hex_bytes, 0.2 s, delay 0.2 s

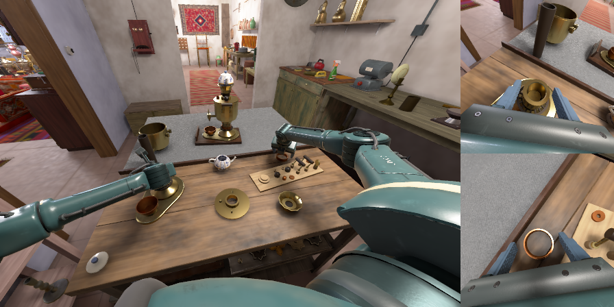R 287 514 658, 26 87 42, 86 0 -52, 84. L -286 435 431, -41 61 67, 85 0 52, 63. Base. Head -27 38. Camera 549, 0 62 79, 100 0 0

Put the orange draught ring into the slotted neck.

80380480C8008008003C78638007B48008008006CE800800800800800
